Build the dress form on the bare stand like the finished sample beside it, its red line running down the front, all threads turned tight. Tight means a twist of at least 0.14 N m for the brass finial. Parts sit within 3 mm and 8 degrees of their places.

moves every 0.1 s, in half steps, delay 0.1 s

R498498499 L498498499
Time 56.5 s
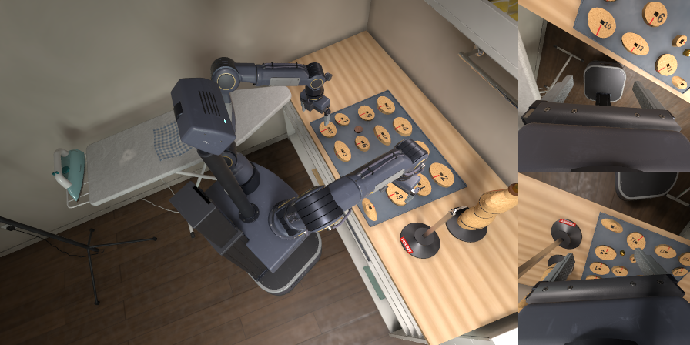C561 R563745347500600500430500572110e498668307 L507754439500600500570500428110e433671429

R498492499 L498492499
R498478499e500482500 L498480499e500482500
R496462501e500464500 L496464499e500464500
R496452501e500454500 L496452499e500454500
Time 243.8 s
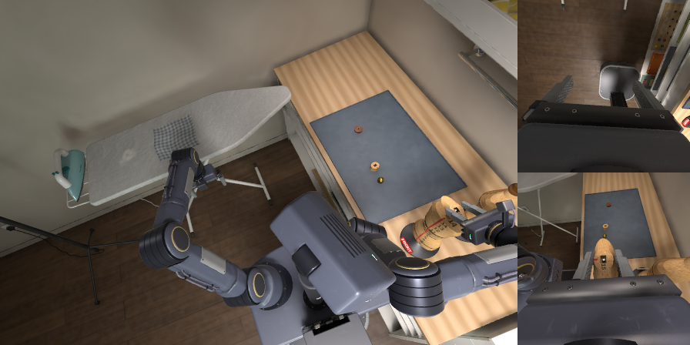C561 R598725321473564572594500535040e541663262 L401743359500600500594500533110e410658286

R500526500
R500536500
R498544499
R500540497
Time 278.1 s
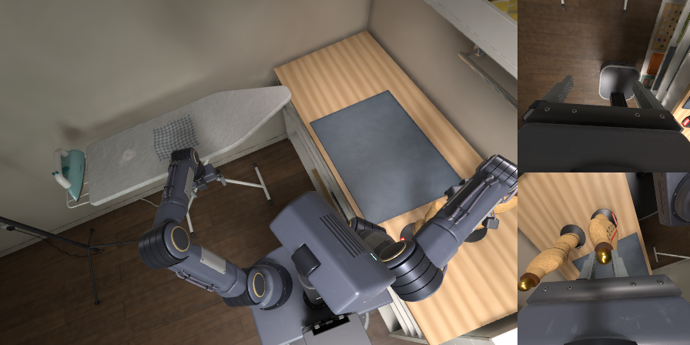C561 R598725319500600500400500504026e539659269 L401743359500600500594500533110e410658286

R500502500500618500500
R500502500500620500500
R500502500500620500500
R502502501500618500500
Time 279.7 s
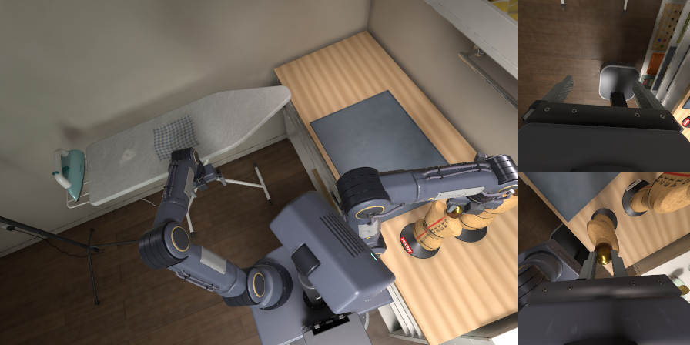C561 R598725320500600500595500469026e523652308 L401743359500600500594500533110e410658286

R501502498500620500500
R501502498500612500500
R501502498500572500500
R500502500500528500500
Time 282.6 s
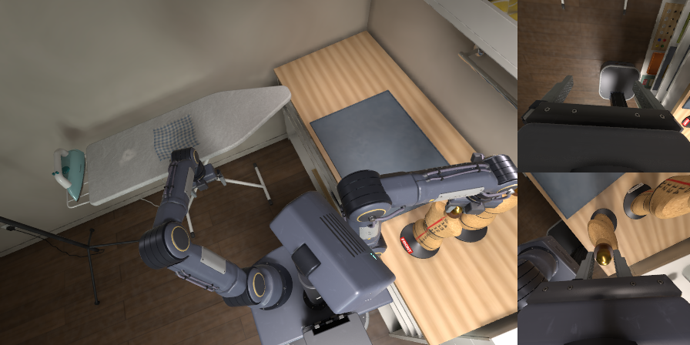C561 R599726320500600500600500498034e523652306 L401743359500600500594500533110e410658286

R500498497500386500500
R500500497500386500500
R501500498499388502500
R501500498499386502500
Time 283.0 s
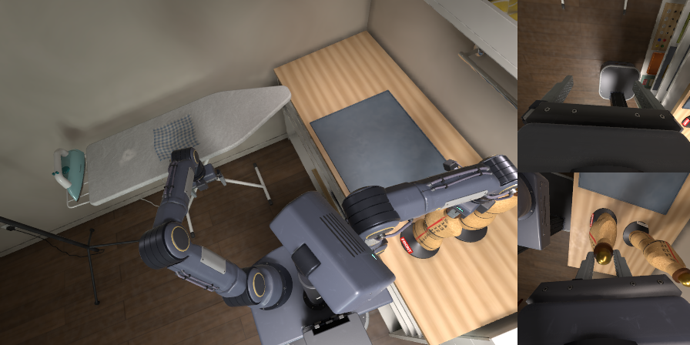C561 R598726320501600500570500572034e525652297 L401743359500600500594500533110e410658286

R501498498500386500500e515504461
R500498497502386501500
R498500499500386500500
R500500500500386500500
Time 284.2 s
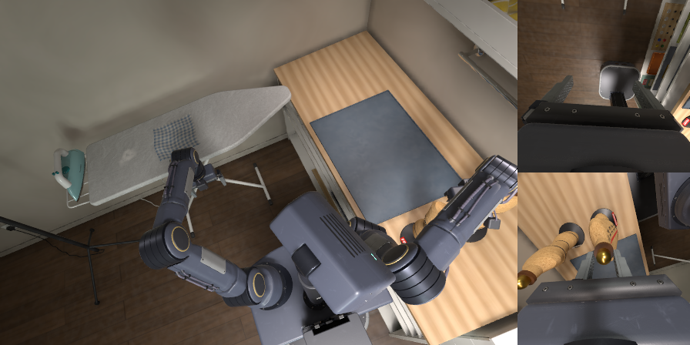C561 R598725320500600500401500486034e540660268 L401743359500600500594500533110e410658286

R500500500500388500500
R500500500500386500500
R501500498500386500500
R501500498500388500486
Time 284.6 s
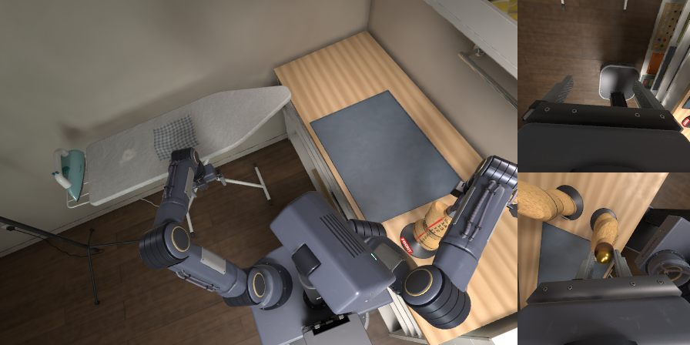C561 R599725320500600500443500418034e550668258 L401743359500600500594500533110e410658286

R500498500500416500500
R500498500500458500500
hold
hold
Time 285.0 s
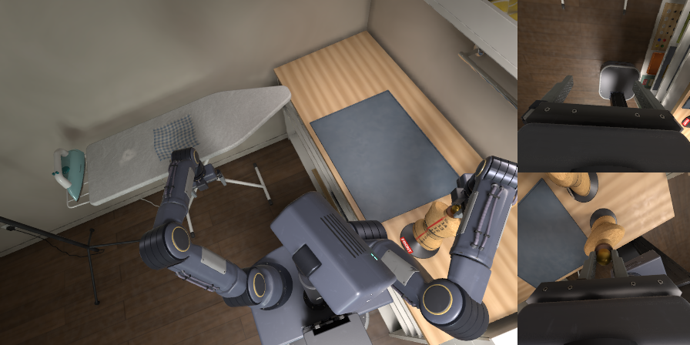C561 R599725320500600500488500401026e559675253 L401743359500600500594500533110e410658286

hold
R500500500500502500494
R498500499500528500500
R498500499500572500500
R498500499500604500500
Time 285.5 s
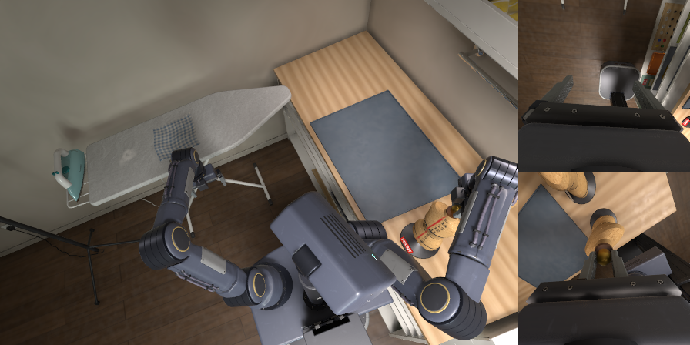C561 R599725320500600500473500404026e558674253 L401743359500600500594500533110e410658286

R500500500500612500500
R500500500500612500500
R499500502500612500500
R499500502500612500500
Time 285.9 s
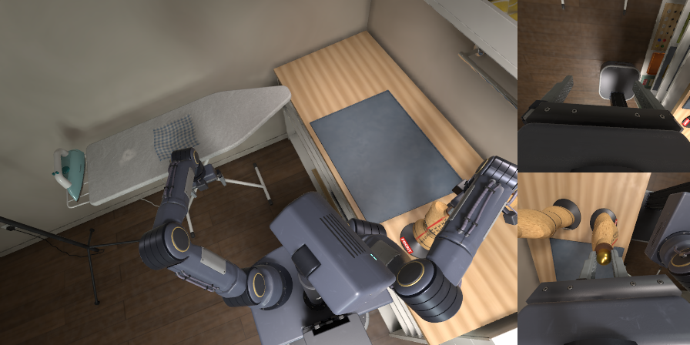C561 R599725319500600500412500453026e547665261 L401743359500600500594500533110e410658286

R500500500500612500500
R500500500500612500500
R502500501500612500500
R502500501500614500500
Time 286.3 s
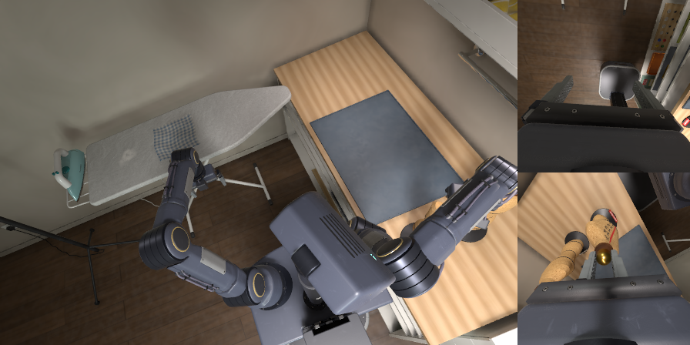C561 R598725319500600500406500533026e538659271 L401743359500600500594500533110e410658286

R502500501500612500500
R502500501500614500500e470482557
R502500501500614500500
R502500501500614500500
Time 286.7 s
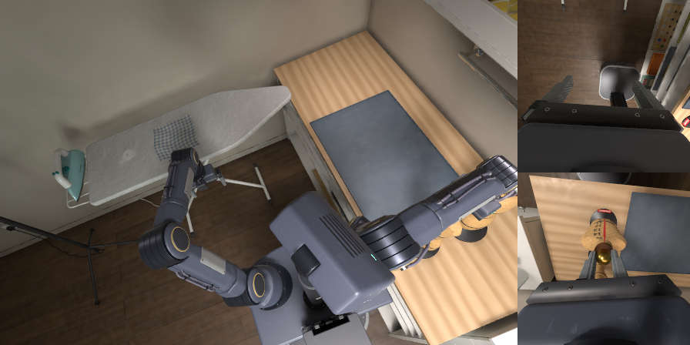C561 R598725320500600500460500592026e531655282 L401743359500600500594500533110e410658286

R503500500500614500500
R503500500500612500500
R503500500498612499500
R503500500498616499500
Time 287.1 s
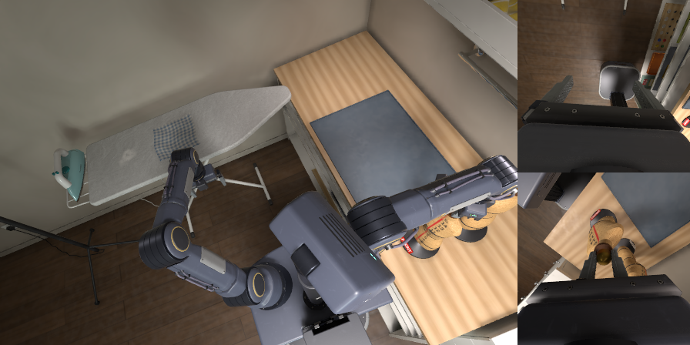C561 R598726320500600500540500592026e527653292 L401743359500600500594500533110e410658286

R501500498500614500500
R501500498500614500500
R501500498500612500500
R501500498500612500500
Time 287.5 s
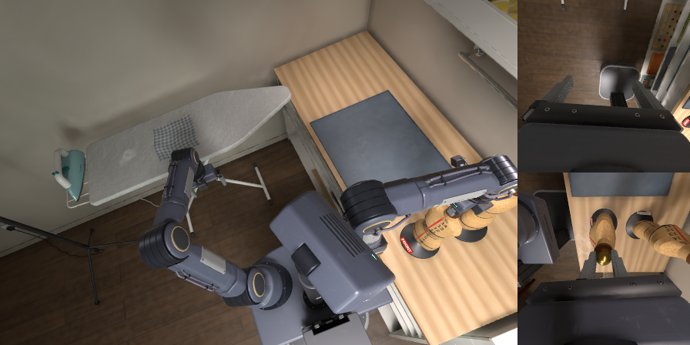C561 R598726320500600500594500533026e524652300 L401743359500600500594500533110e410658286

R501500498500614500500e493502549
R501500498500614500500
R500500497500612500500
R500500497500584500500
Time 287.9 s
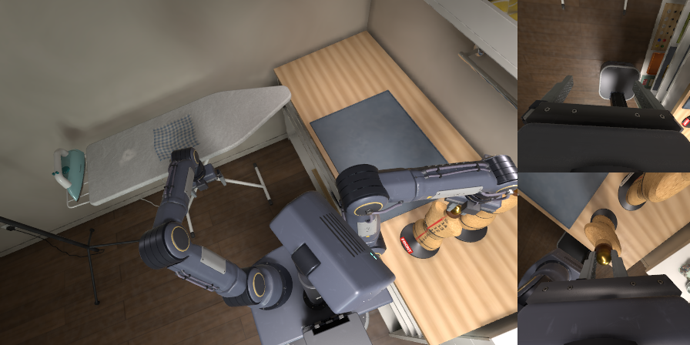C561 R599726320500600500589500453026e522652310 L401743359500600500594500533110e410658286

R500500497500542500500
hold
hold
R500500497500500500510
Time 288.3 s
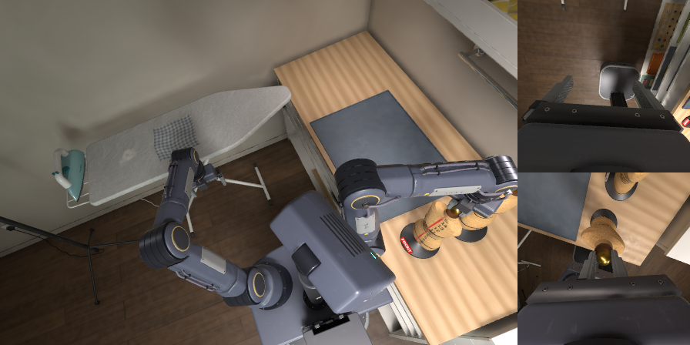C561 R599726320500600500571500430026e522653313 L401743359500600500594500533110e410658286

R500500497500500500508
hold
hold
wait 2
R501498498500488500500
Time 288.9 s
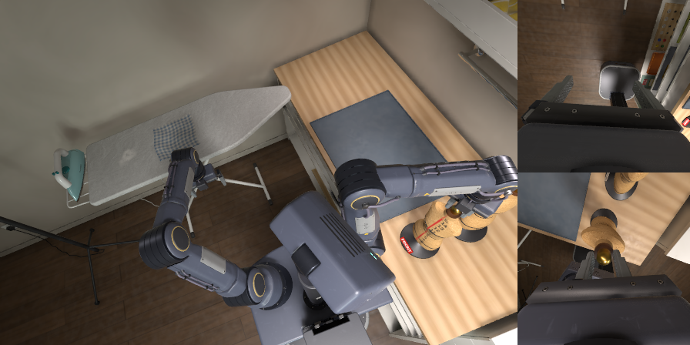C561 R598726320500600500572500430034e522653313 L401743359500600500594500533110e410658286

R501498498500446500500
R501500498500404500500
R500500497500386500500
R500500497500380500500e507498461
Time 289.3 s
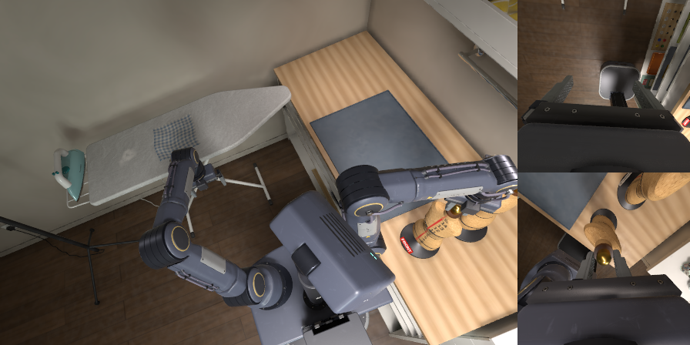C561 R599726320500600500596500471034e522652309 L401743359500600500594500533110e410658286

R500500497500382500500
R501500498500380500500
R501498498500380500500
R501498498500380500500
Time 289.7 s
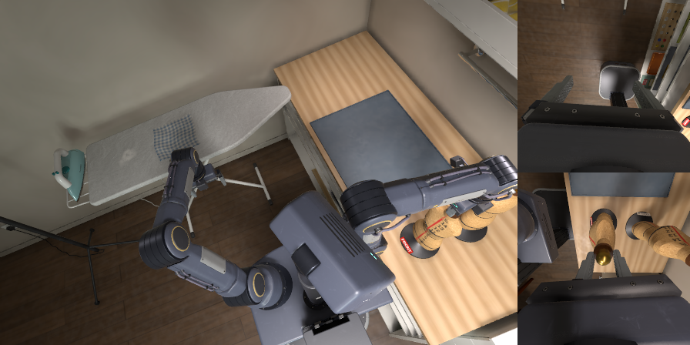C561 R599726320500600500584500554034e524652300 L401743359500600500594500533110e410658286

R500500497500382500500
R500500497500378500500e516504460
R500500497500380500500
R500498500500382500500
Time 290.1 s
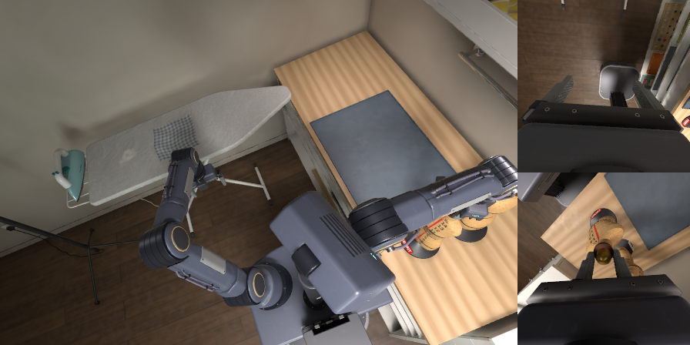C561 R598726320500600500513500599034e527653291 L401743359500600500594500533110e410658286

R500500500500378500500
R501500498500378500500
R500500497500380500500
R501498498500382500500
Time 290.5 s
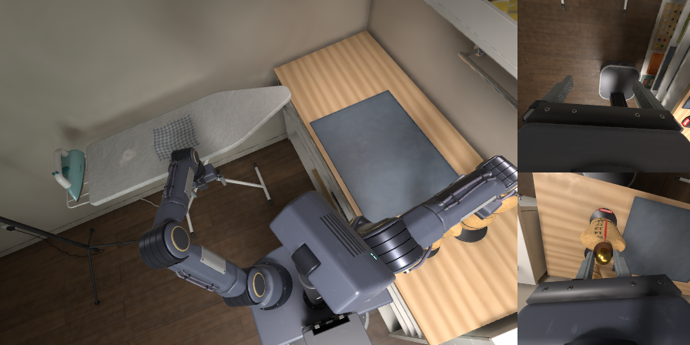C561 R598726320500600500432500573034e532655280 L401743359500600500594500533110e410658286

R501498498500380500500
R501500498500380500500
R500500500500378500500
R498500499500382500500e539530454
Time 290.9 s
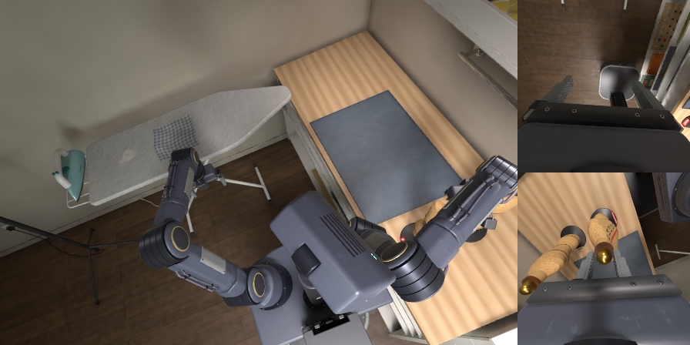C561 R599726320500600500400500495034e540659269 L401743359500600500594500533110e410658286

R500498497500380500500
R501498498500380500500
R501500498500378500500
R500500500500392500486
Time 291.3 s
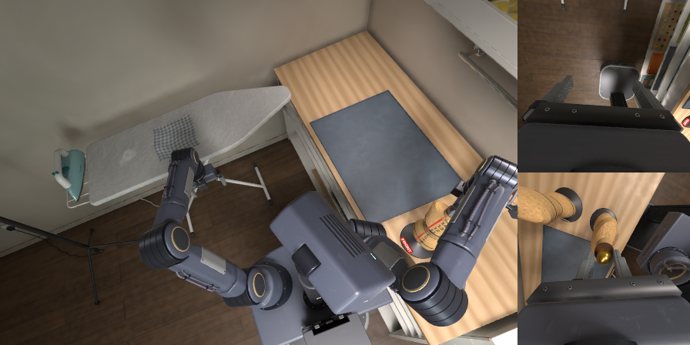C561 R599726320499600500440500420034e549667259 L401743359500600500594500533110e410658286

R498500499500436500500
R498500499500476500500
hold
hold
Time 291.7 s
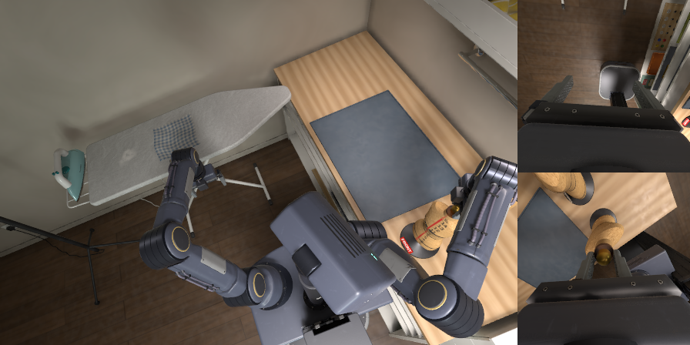C561 R599726320500600500476500403031e557673254 L401743359500600500594500533110e410658286

hold
R500498500501512498500
R500498500501552498500
R500498500500590500500
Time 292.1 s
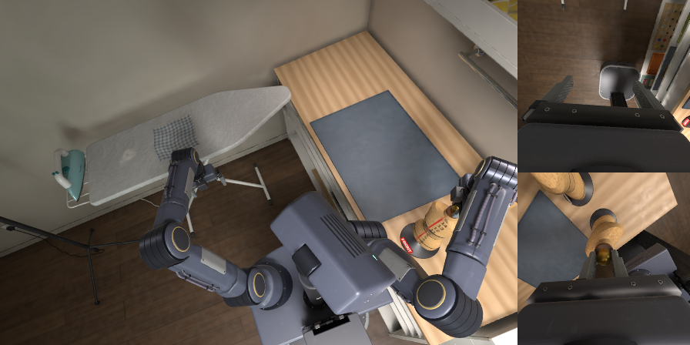C561 R598726320500600500470500405026e556672254 L401743359500600500594500533110e410658286

R500498500500610500500
R500498500500612500500
R500498500500616500500
R500498500500612500500
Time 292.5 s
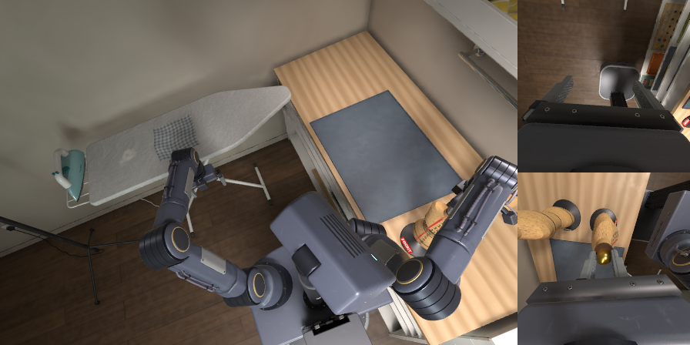C561 R598726320500600500411500454026e546664262 L401743359500600500594500533110e410658286

R500498500500614500500
R500498500500616500500
R500498500500614500500
R500498500498614499500
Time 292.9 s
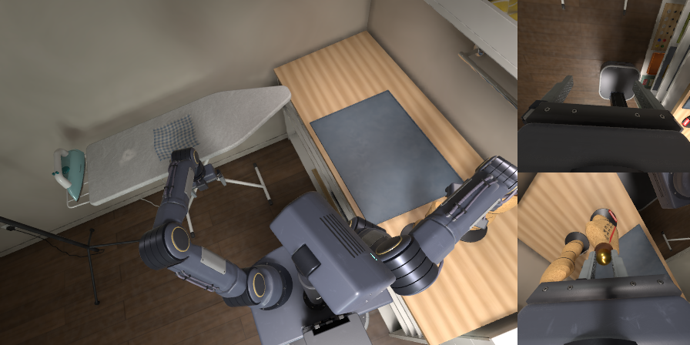C561 R598726320500600500406500535026e537658272 L401743359500600500594500533110e410658286

R500498500500612500500
R502498501500612500500
R502498501500612500500
R501498498500614500500
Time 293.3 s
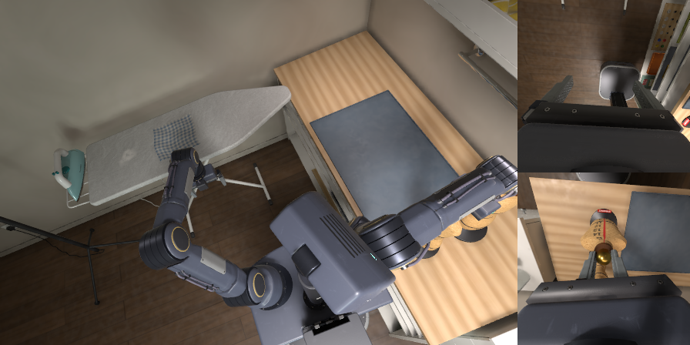C561 R598726320500600500461500592026e531655282 L401743359500600500594500533110e410658286

R501498498500614500500
R501498498498614499500e480492550
R501498498498612499500
R501498498500614500500
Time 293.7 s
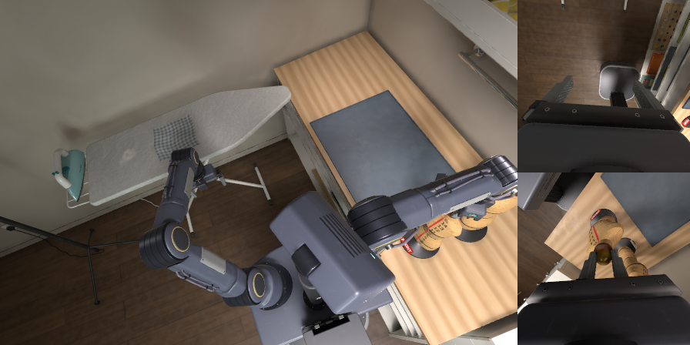C561 R598726320500600500541500591026e527653292 L401743359500600500594500533110e410658286

R501498498500614500500
R501498498500614500500
R501498498500614500500
R501498498500614500500
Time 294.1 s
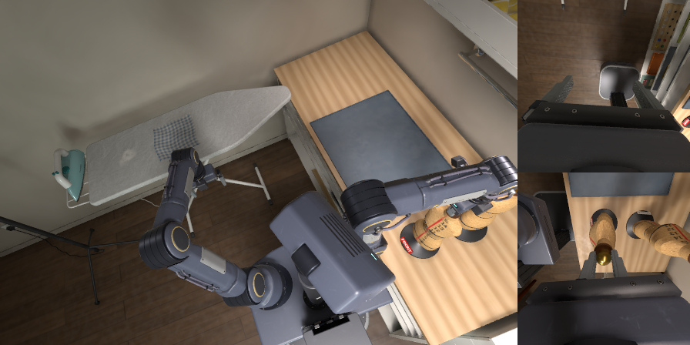C561 R598726320500600500595500532026e524652301 L401743359500600500594500533110e410658286

R501498498500616500500e491502548
R501498498500616500500
R501498498500614500500
R500500500500604500500
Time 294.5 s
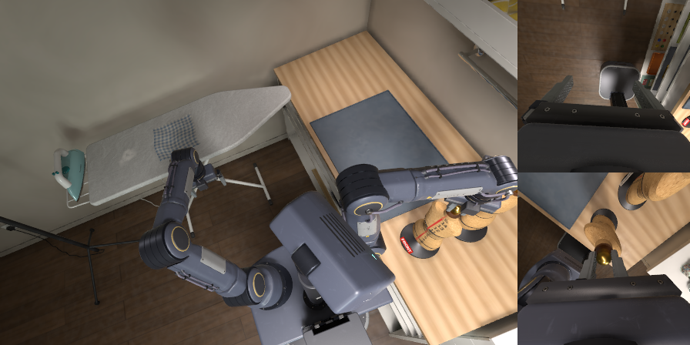C561 R599726320500600500588500452026e522653310 L401743359500600500594500533110e410658286

R500498500500564500500
R500498500500522500500
hold
hold
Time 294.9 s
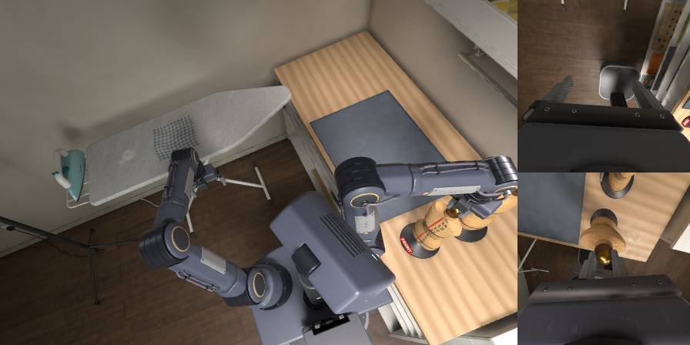C561 R599726320500600500563500422026e522653315 L401743359500600500594500533110e410658286

R500498497500498500510
R501498498500498500508
hold
R498500499
R500500497499488502500
R500500497500448500500
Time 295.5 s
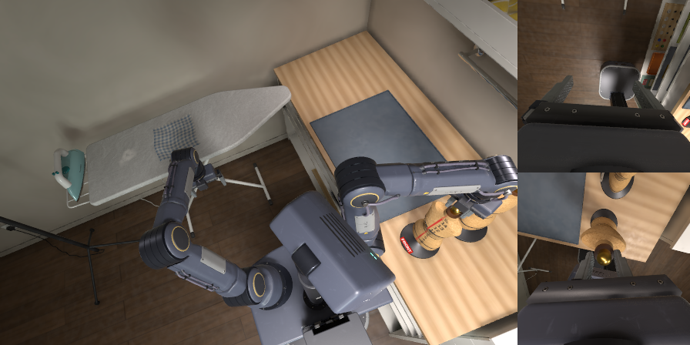C561 R599726320500600500563500422034e522653314 L401743359500600500594500533110e410658286

R501500498500406500500
R500500497500384500500e505496462
R500498497500380500500
R500498497500380500500
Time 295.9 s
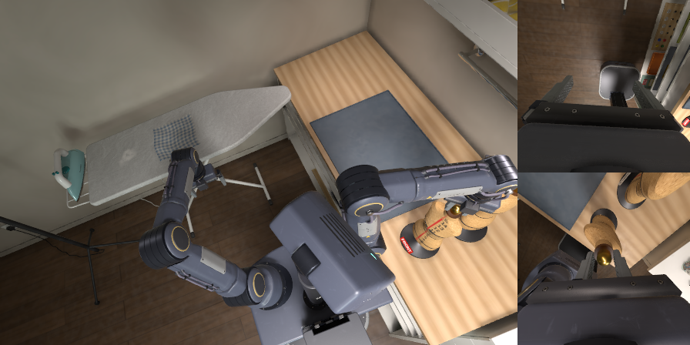C561 R599726320500600500595500469034e523652309 L401743359500600500594500533110e410658286

R501500498500380500500
R501500498500380500500
R500500497500380500500e512502462
R500500497499380502500
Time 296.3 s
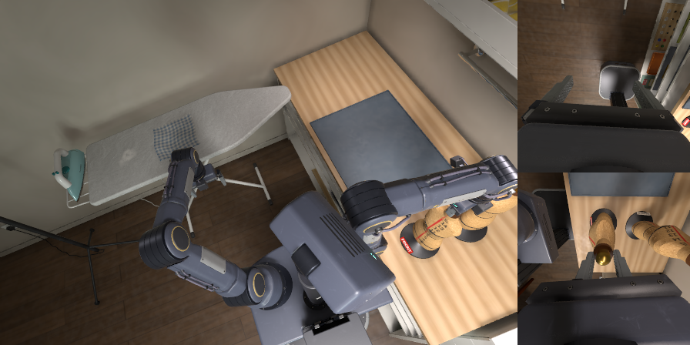C561 R599726320501600500585500553034e525652299 L401743359500600500594500533110e410658286

R501500498499382502500
R501498498500380500500
R500498497502382501500
R500498497500378500500
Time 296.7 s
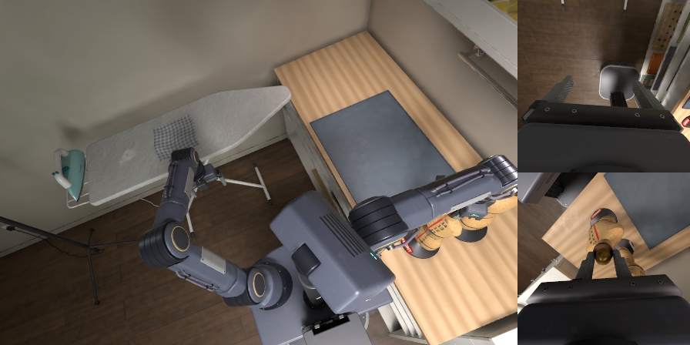C561 R599726320500600500514500599034e528653290 L401743359500600500594500533110e410658286

R501500498500378500500
R500500500500378500500
R500500500500382500500e526514455
R501500498500382500500
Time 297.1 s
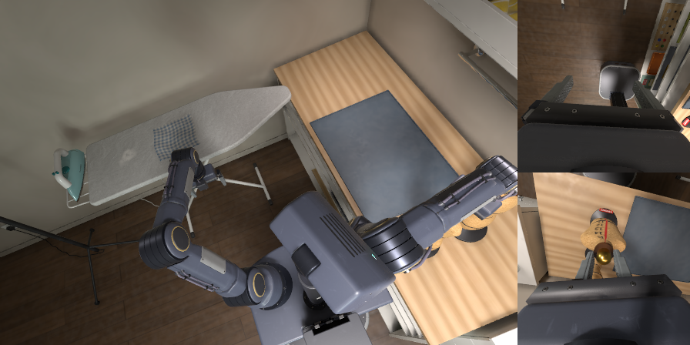C561 R598726320500600500432500574034e533655279 L401743359500600500594500533110e410658286

R500500497500380500500
R500498497500380500500
R501498498500380500500
R501500498500380500500
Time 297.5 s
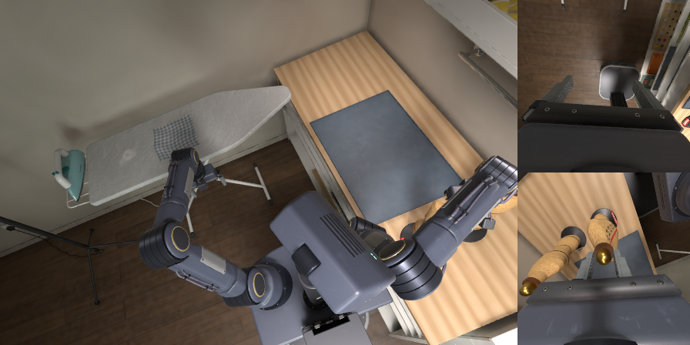C561 R598726320500600500400500496034e540660268 L401743359500600500594500533110e410658286

R500500500500378500500
R500500500500378500500
R501500498500392500486
R501498498500434500500
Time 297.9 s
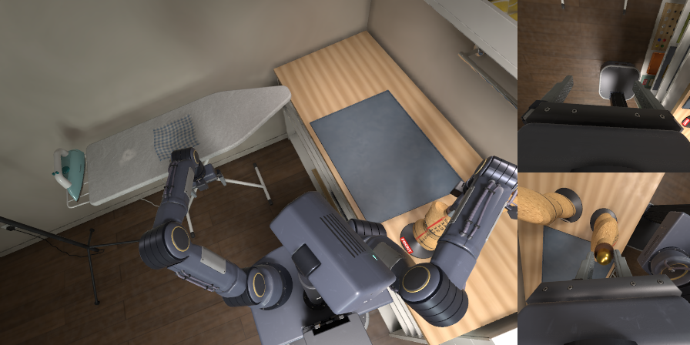C561 R599726320500600500439500421034e551668258 L401743359500600500594500533110e410658286

R498498499500478500500
hold
hold
hold
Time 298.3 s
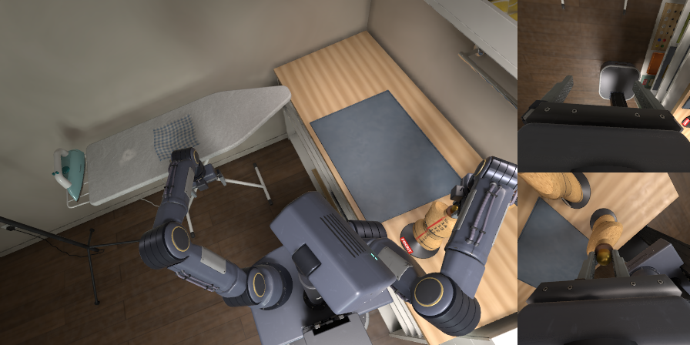C561 R598726320500600500465500406026e555671255 L401743359500600500594500533110e410658286

R500500500500510500500
R500500500500550500494
R500500500500590500500
R500500500500610500500
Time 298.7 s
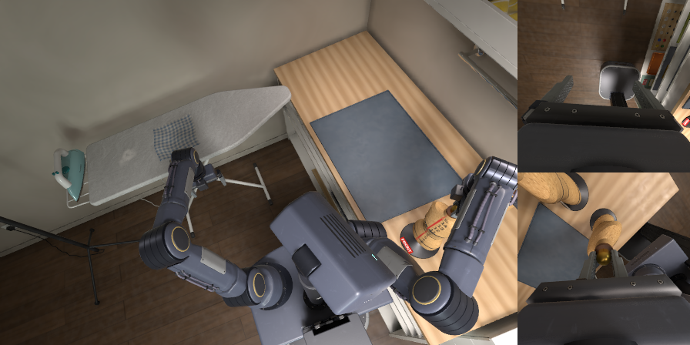C561 R598726320500600500451500413026e553669256 L401743359500600500594500533110e410658286

R500500500500614500500
R500500500500616500500
R500500500500614500500
R500500500500614500500
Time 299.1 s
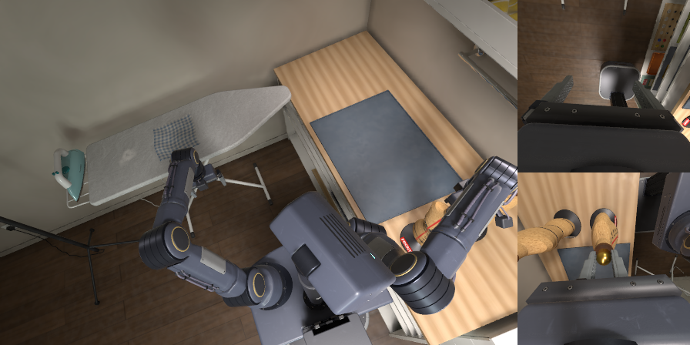C561 R598726320500600500403500475026e542662265 L401743359500600500594500533110e410658286

R500500500500612500500
R500500500500610500500
R502500501500612500500
R502500501500612500500e471482555
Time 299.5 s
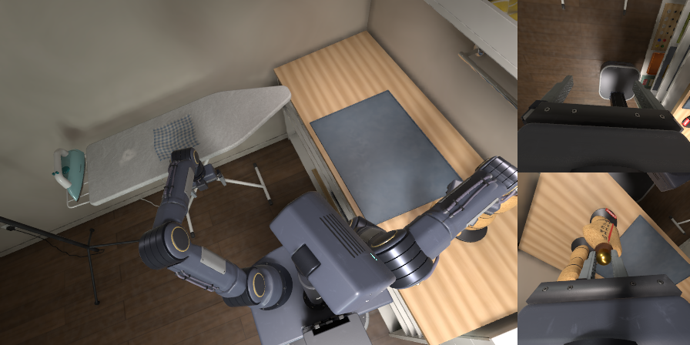C561 R598726320500600500416500555026e534657276 L401743359500600500594500533110e410658286

R502500501500616500500
R501500498500614500500
R501500498500612500500
R503500500500614500500
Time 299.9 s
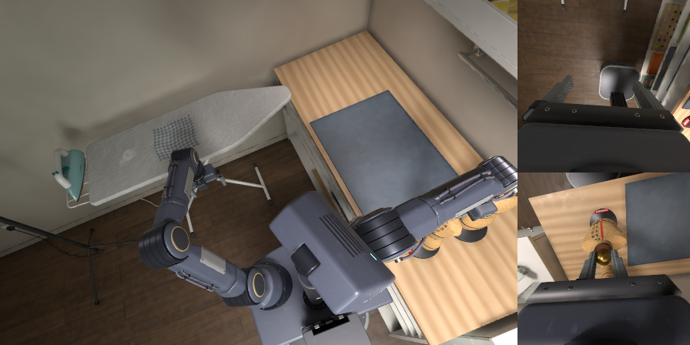C561 R598726320500600500482500598026e529653287 L401743359500600500594500533110e410658286

R501500498500612500500
R501500498500614500500
R501500498500614500500
R501500498500612500500
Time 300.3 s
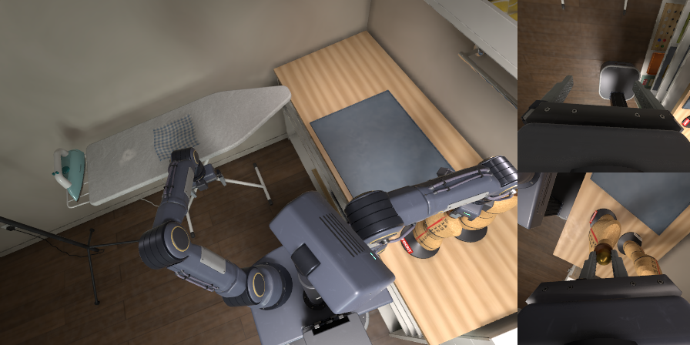C561 R598726320500600500561500579026e526652296 L401743359500600500594500533110e410658286

R501500498499612502500
R501500498500612500500e491502548
R501500498500616500500
R501500498500614500500
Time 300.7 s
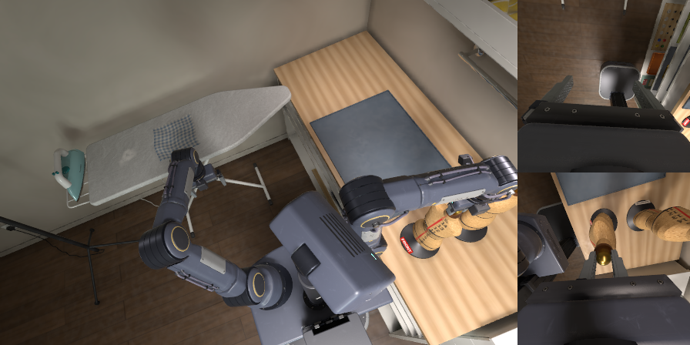C561 R598726320500600500599500510026e523652304 L401743359500600500594500533110e410658286

R501500498500614500500
R501500498500612500500
R500500500500604500500
R500500500500562500500
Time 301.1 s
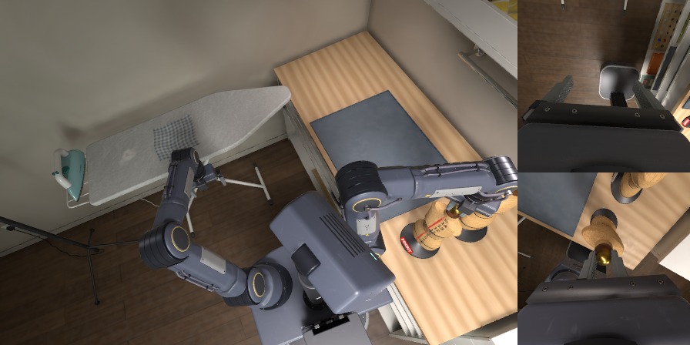C561 R599726320500600500575500434026e522653313 L401743359500600500594500533110e410658286

R500500500500522500500
hold
hold
R500500500500498500510
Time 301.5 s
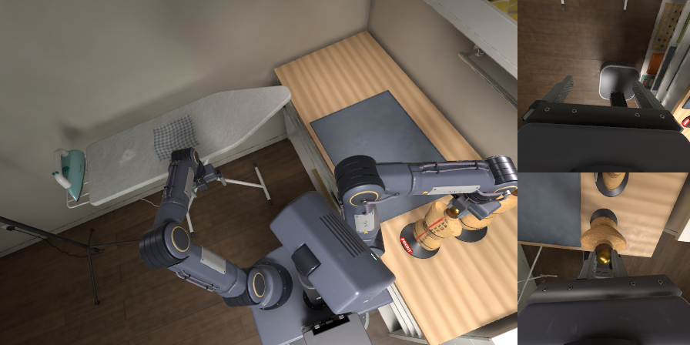C561 R599726320500600500553500415026e522653316 L401743359500600500594500533110e410658286

R500500500500498500508
hold
hold
R500500497500488500500
R501498496500446500500e502498487
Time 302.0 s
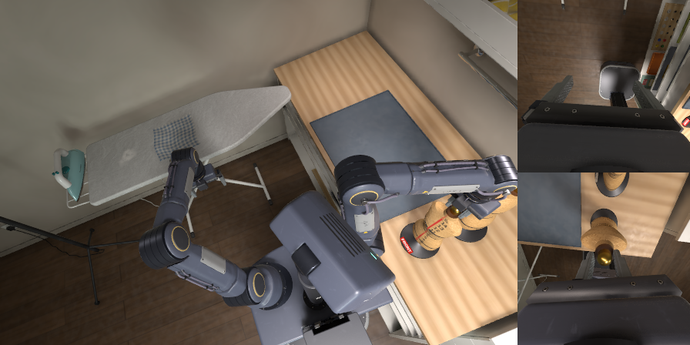C561 R598726320500600500554500416034e522653316 L401743359500600500594500533110e410658286

R500498497500404500500
R500500497500384500500
R500500497500378500500
R501500498500380500500
